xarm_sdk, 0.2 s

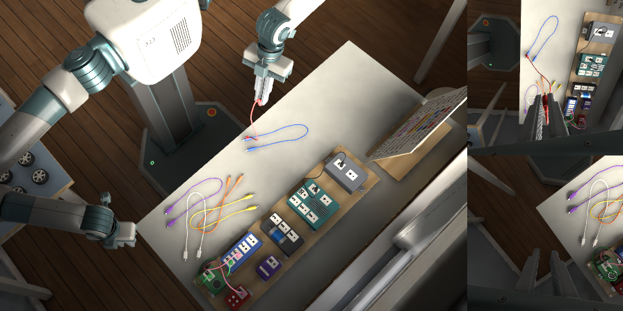R 424 -483 208, 0 1 -100, 70 71 1, 22. L 435 81 400, 7 -26 -96, 97 25 0, 11. Base. Camera 937 -374 1589, -33 21 -92, 68 73 -7
right.set_servo_cartesian([423.6, -483.2, 207.6, 179.6, -0.2, 135.3])
right.set_gripper_position(144)
left.set_servo_cartesian([435.1, 81.3, 400.3, 179.7, 15.5, 104.5])
left.set_gripper_position(72)
base.move(0.0, 0.0, 0.0)

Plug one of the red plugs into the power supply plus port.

right.set_servo_cartesian([423.7, -482.9, 207.9, 179.6, -0.2, 135.3])
left.set_servo_cartesian([459.5, 103.3, 333.1, 179.9, 22.0, 118.1])
left.set_gripper_position(0)
base.move(0.0, 0.1, 0.0)
